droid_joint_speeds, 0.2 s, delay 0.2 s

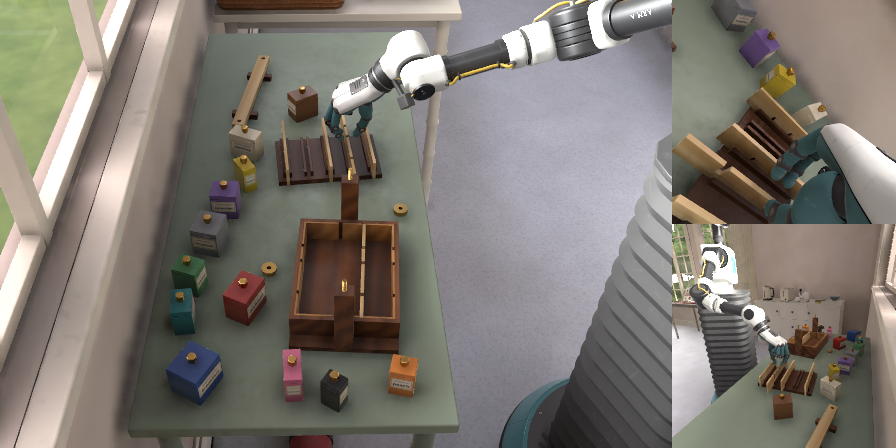R joints -2 53 73 38 -39 10, 403 -656 82, -1 -17 -98, 95 -31 4, 19, tips 15 30 125, 23 64 126, 7 64 126, -10 40 66, -21 39 59. Torso joints 427. Base. Camera 954 463 1030, -30 -65 -70, -91 42 0

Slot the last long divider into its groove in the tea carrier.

[0.17, -0.23, -0.28, -0.07, 0.11, -0.24, 0.88, 0.000, 0.033, 0.000, -0.001, -0.037, 0.000, 0.000, -0.034, 0.000, 0.000, 0.000, 0.000, 0.000, 0.000, 0.000, 0.000, 0.000, 0.000, 0.00]
